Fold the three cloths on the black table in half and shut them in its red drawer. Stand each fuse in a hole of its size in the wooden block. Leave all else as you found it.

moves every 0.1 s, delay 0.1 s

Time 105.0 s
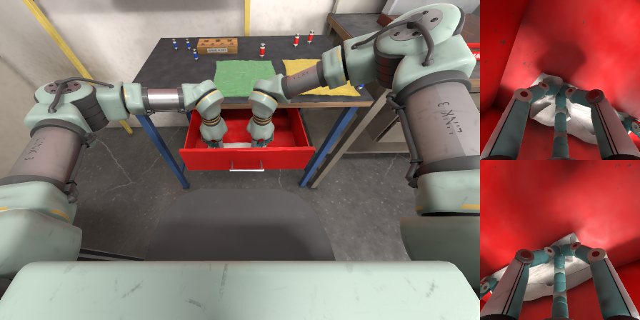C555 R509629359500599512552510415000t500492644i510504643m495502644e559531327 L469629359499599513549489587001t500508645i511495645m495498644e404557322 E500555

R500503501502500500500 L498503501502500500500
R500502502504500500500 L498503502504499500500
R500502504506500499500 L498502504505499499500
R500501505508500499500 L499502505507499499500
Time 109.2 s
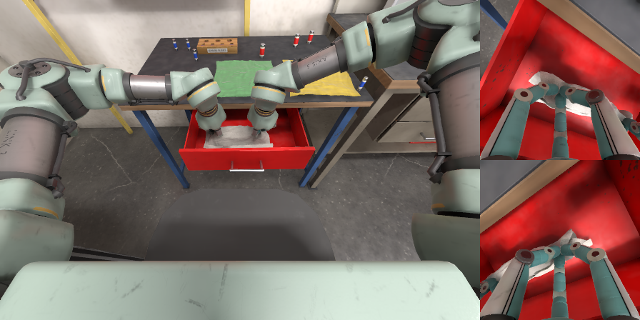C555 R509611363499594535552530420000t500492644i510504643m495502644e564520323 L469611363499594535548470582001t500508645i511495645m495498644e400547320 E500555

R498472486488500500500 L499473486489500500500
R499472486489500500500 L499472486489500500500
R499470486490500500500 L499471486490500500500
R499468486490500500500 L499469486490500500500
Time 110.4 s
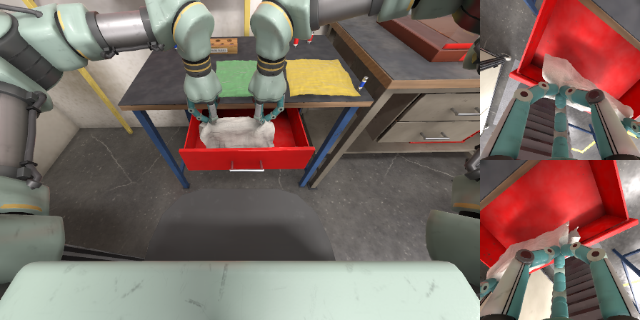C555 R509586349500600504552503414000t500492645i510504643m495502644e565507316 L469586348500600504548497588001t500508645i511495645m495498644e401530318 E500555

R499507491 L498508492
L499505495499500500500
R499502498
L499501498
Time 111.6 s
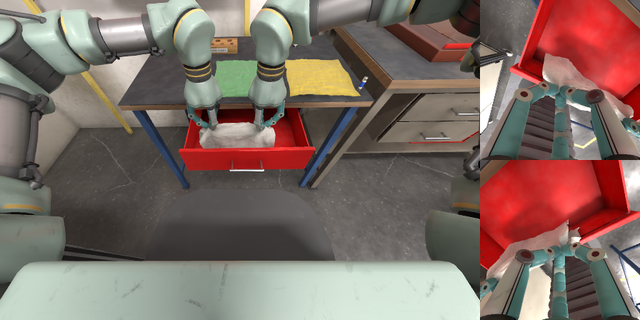C555 R509588346500600500552500414000t500492645i510504643m495502644e566508317 L469588345500600500548500588001t500508645i511495645m495498644e401532318 E500555

hold
hold
hold
hold
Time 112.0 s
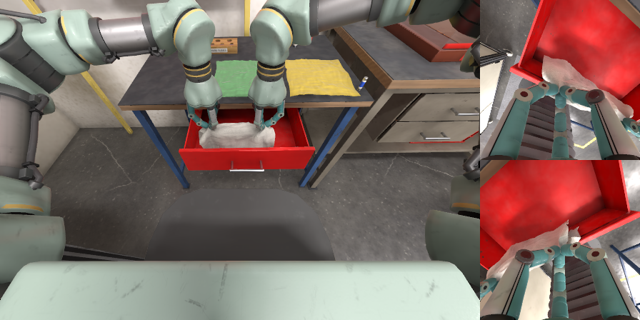C555 R509588346500600500552500414000t500492645i510504643m495502644e566508317 L469588345500600500548500588001t500508645i511495645m495498644e401532318 E500555

hold
hold
hold
hold
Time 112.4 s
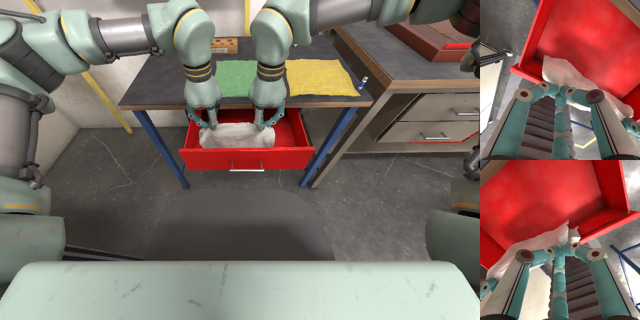C555 R509588346500600500552500414000t500492645i510504643m495502644e566508317 L469588345500600500548500588001t500508645i511495645m495498644e401532318 E500555

hold
hold
hold
hold
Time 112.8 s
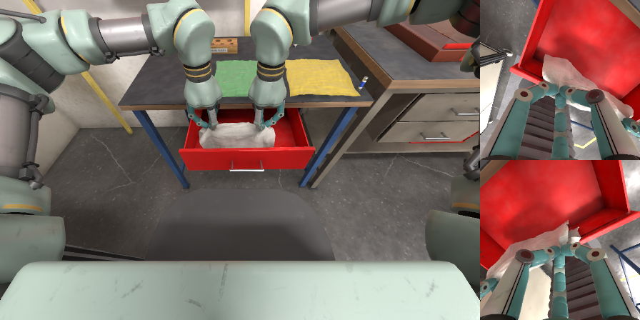C555 R509588346500600500552500414000t500492645i510504643m495502644e566508317 L469588345500600500548500588001t500508645i511495645m495498644e401532318 E500555

R499503500 L498504499
R499507500 L498507500
R500512501 L498512500
R500516502 L499516502
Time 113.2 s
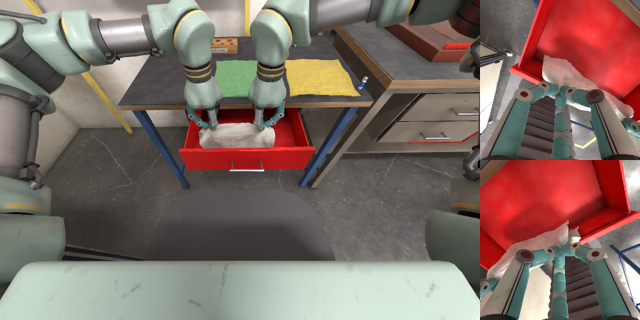C555 R509589346500600500552500414000t500492645i510504643m495502644e566508317 L469589345500600500548500588001t500508645i511495645m495498644e400532318 E500555

R500519503 L499519503
R500520505 L499521504
R499520507502500500500 L498521506502501499500
R499520508504500500500 L498521507504501499500
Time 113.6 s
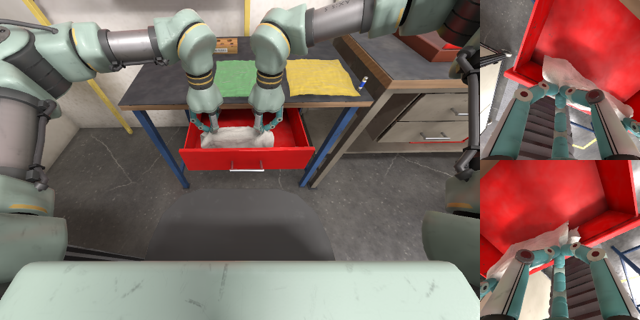C555 R510594347500600500552500414000t500492645i510504643m495502644e566511319 L469594346500600500548500588001t500508645i511495645m495498644e401535319 E500555

R499519510506500500500 L498519509506500500500
R499518511508500500500 L499519511508500500500
R500518513508500500500 L499518513508500500500
R500517515508500500500 L499517515508500500500
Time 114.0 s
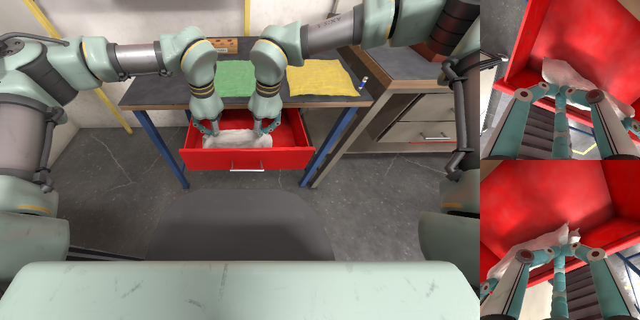C555 R509601351500600505552504415000t500492645i510504643m495502644e565515320 L469600349500600505548496588001t500508645i511495645m495498644e400539320 E500555

R499517515508500500500 L498517515508500500500
R499517515509500500500e506509502 L498517515509500500500
R499517515510500500500 L498517515510500500500
R499517514511500500500 L499517514511500500500
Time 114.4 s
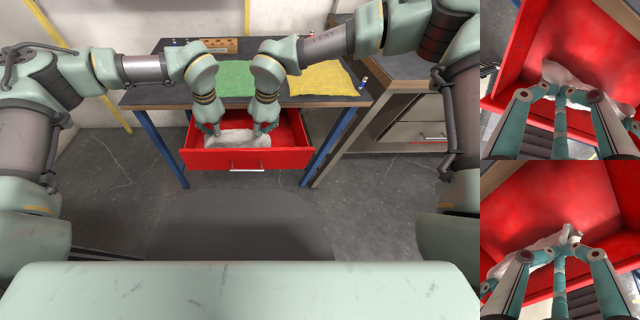C555 R509606356500599514552512415000t500492645i510504643m495502644e565518322 L469606355500599514548488587001t500508645i511495645m495498644e400542320 E500555

R499517514511500500500 L499518514511500500500
R499517514511500500500 L499518514511500500500
R500517514511500500500 L499518514511500500500
R499517514512500500500 L499517514511500500500
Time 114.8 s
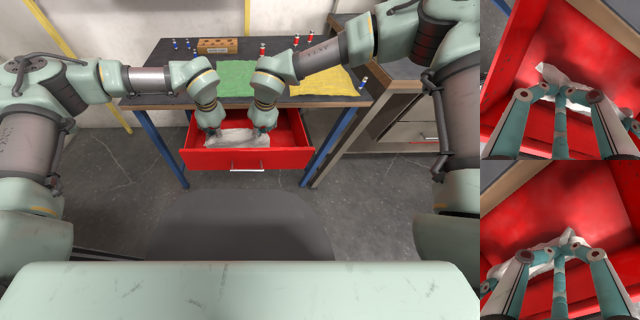C555 R509611361499597525552522417000t500492645i510504643m495502644e563520323 L469611360500597525548478585001t500508645i511495645m495498644e400546320 E500555

R499517514512500500500 L499517514512500500500
R499517515512500500500 L499516514512500500500
R499516515511500500500 L498517514512500500500
R499515516511500500500 L498516515511500500500
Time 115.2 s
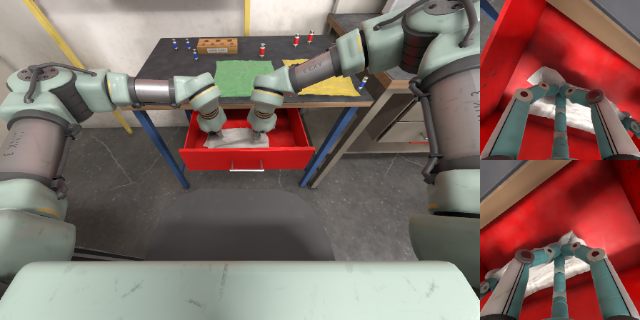C555 R509616366499593537551533421000t500492645i510504643m495502644e562523324 L469616365499593537548468581001t500508645i511495645m495498644e400550321 E500555

R500515515511500499500 L499516516511500500500
R500515516511500499500 L499516516510500500500
R500514515510500500500 L499514515510500500500
R499513514509500500500 L498513513509500500500
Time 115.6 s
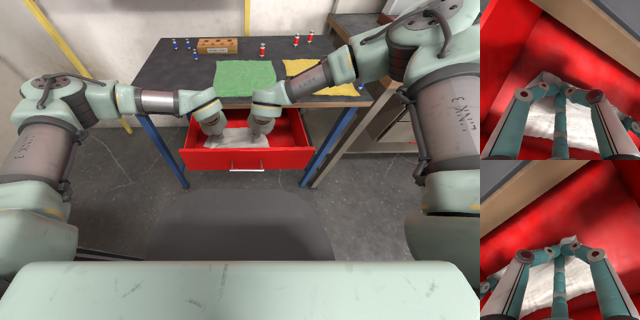C555 R509621372499588548552542425000t500492644i510504643m495502644e561528326 L469621371499588548549458577001t500508645i511495645m495498644e401554321 E500555

R499511512508500500500 L498511511508500500500
R499508509506500500500 L498508509506500500500
R499505505
L499503502
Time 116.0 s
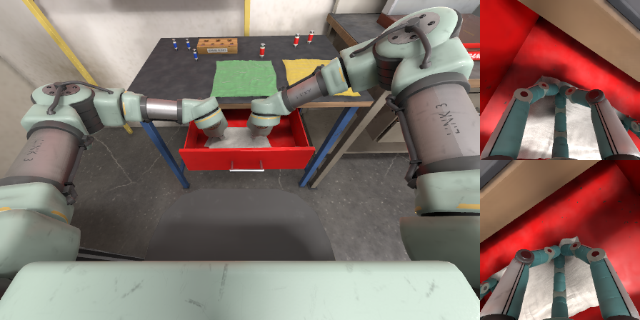C555 R509625376499583556551548429000t500492644i510504643m495502644e560532327 L468625375499583555549452573001t500508645i511495645m495498644e402558321 E500555

hold
L499501500
hold
hold
Rt500510495i488495493m514493491 L499500499501500499500t500490494i485508491m513506492
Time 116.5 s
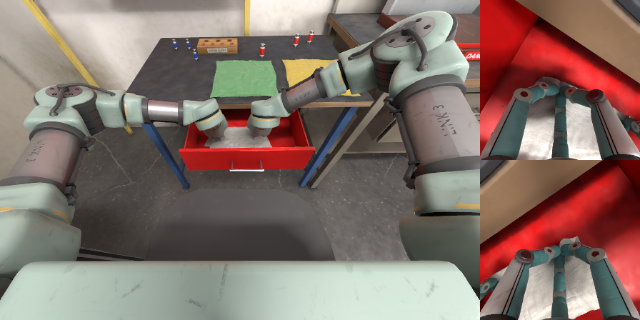C555 R509625377499582557551549430000t500492644i510504643m495502644e560533327 L468625376499582557549451572001t500508645i511495645m495498644e402559321 E500555

Rt500500498i496500497m504499496 Lt500500498i494503496m503500497
Rt500485501i509507502m488508501 Lt500515501i508495500m487492501
Rt500480502i516511503m479513502 L499501499500500500500t500521502i515490502m479487503
Rt500478503i518511504m478514503 L499501499t500522503i517489503m478486504
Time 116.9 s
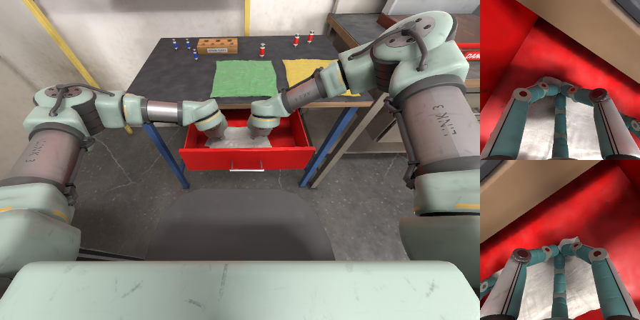C555 R509625377499582557551549430011t500485645i513507644m491505644e560533327 L468625376499582557548450572011t500515645i513493644m490495643e401559321 E500555

Rt500488501i511507502m486508502 Lt500512501i511493502m487491502
Lt500504500
Ri501501500m499501500 Lm499499500
hold
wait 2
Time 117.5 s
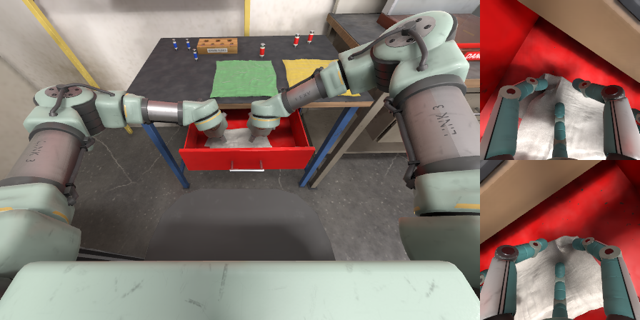C555 R509625377499582557551549430046t500469646i527516647m473516646e560533327 L468625376499582557549450572046t500531647i527485647m473484646e402559321 E500555

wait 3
R499500499 L499500499
R499498498499500500500 L499498498499500500500
R500495496498500500500 L499495496498500500500
R500491493496500500500 L499491493496500500500
R501490490493500499500e511488495 L499490490493500500500
R502490488490500499500e514487494 L500490487490500500500
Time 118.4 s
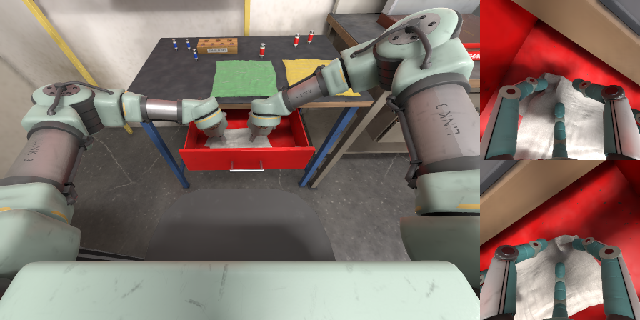C555 R509624376499583555551548429046t500469646i527516647m473516646e560532327 L469624375499583555549452573046t500531647i527485647m473484646e401558321 E500555

R503491486487500499500e517495495 L500492485487499500500
R504493484484500500500e522500495 L501494484485499500500
R505494482482500500500e523502495 L503495482483500500500
R505496481482500500500e521501495 L503497481481500500500
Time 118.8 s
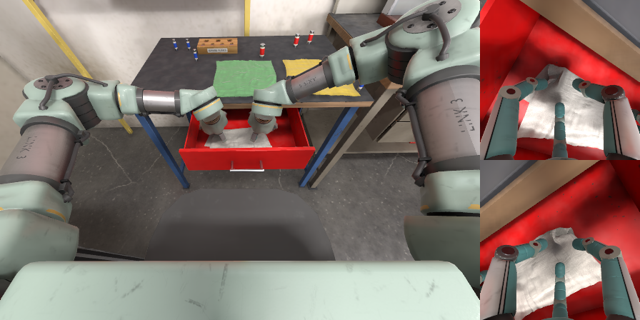C555 R511621372500590544552538423046t500469646i527516647m473516646e562528326 L469621371499589545548461579046t500531647i527485647m473484646e402554321 E500555

R504497481481500500500e517502496 L503498481481500499500
R504499481481500500500e512504498 L502499481480500499500
R503501482480500500500 L501501481480500499500
R501503482481500500500 L499502482481500500500
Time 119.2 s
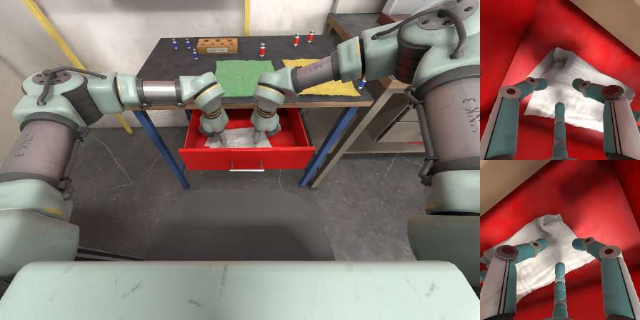C555 R512620365500597525552521417046t500469646i527516647m473516646e565528325 L470620364500597525548478585046t500531647i527485647m473484646e403552322 E500555

R500504484483500500500 L499503484483500500500
R499504486486500500500 L499504487486500500500
R499503489490500500500 L499504490490500499500
R499502493494500500500
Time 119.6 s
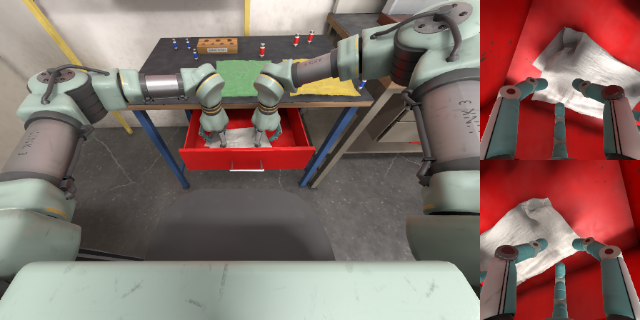C555 R513621360500600506552505415046t500469646i527516647m473516646e564529325 L470621359500600506548495588046t500531647i527485647m473484646e405552322 E500555

R499501497497500500500
R499501498 L499501498499500500500
hold
hold
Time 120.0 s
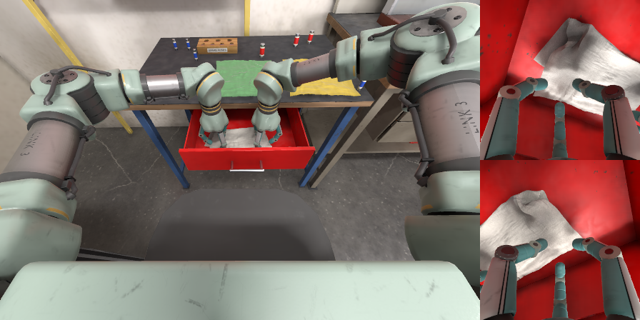C555 R513621358500600500552500415046t500469646i527516647m473516646e564530326 L470621357501600501548499588046t500531647i527485647m473484646e406552323 E500555

hold
hold
L498500499
L498501500
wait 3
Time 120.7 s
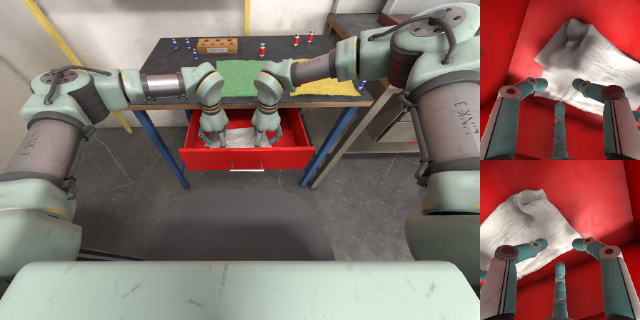C555 R513621358500600500552500414046t500469646i527516647m473516646e564530326 L470621357500600501548499588046t500531647i527485647m473484646e406552323 E500555

hold
L499500498
R500500497 L499500496
R500500495 L499500494
R500501493 L499501493
R499501492 L499501492
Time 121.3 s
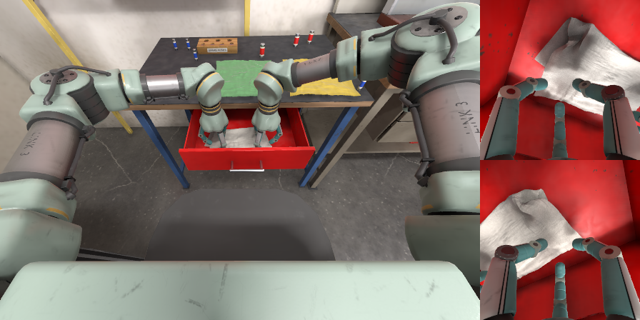C555 R513621357500600500552500414046t500469646i527516647m473516646e564530326 L470621357500600501548499588046t500531647i527485647m473484646e406552322 E500555

R499501492 L499501491
R499500491 L499501491
R499500491 L499501491
R499501491 L499501491
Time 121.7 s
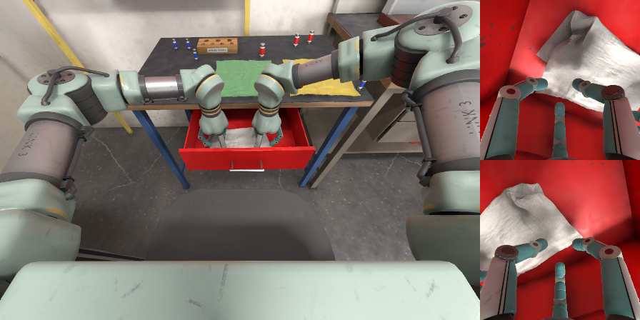C555 R513621355500600500552500414046t500469646i527516647m473516646e565530325 L470621354500600501548499588046t500531647i527485647m473484646e405552322 E500555

R499501492 L499501491
R499501492 L498501491
R499501491 L498501492
R499501490 L499501490500501500500
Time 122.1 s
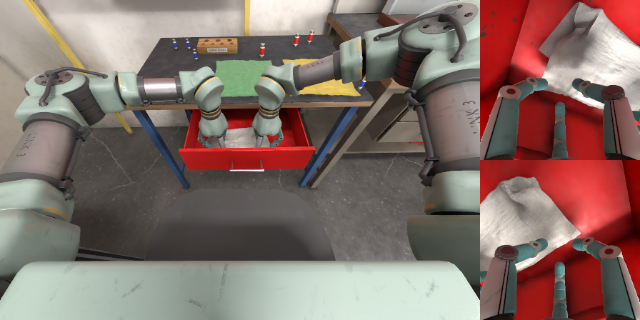C555 R514621353500600500552500414045t500469646i527516647m474514646e566529325 L470621352501600501548499588045t500531647i527485647m474485646e404552322 E500555

R499501489 L499501489
R499501489 L499501489
R499501490 L499501490
R499501490m498503501 L499501490m499497500
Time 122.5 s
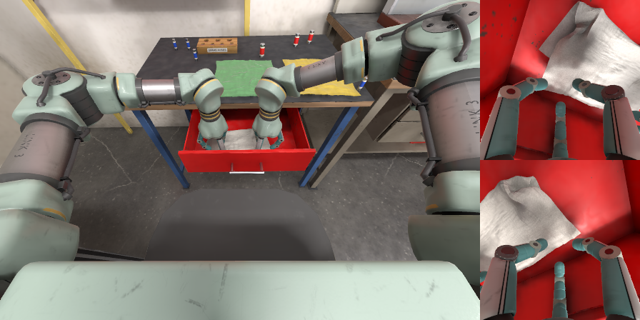C555 R514621350500600500552500414045t500469646i527516647m474514646e567529324 L470621349501600500548499588045t500531647i527485647m474486646e403552321 E500555

R499501490 L499501490
R499501490 L499501490m499496501
R499501489m499503500 L499501489
R499501490m499503500 L499501489m498496501
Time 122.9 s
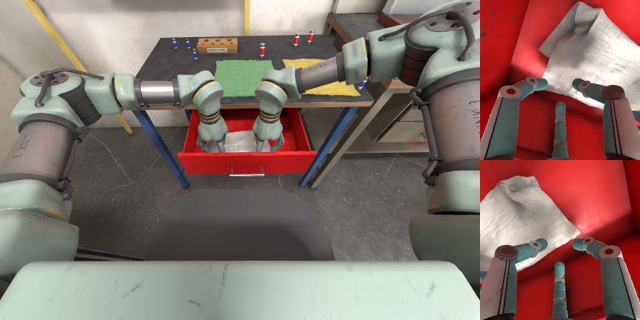C555 R514621348500600500552500414046t500469646i527516647m473515647e568528324 L470621347500600500548499588045t500531647i527485647m474486646e402553321 E500555

R499501490 L499501489
R499501490m499503500 L499502490m499497500
R499501490 L499502490
R499501490 L499502490
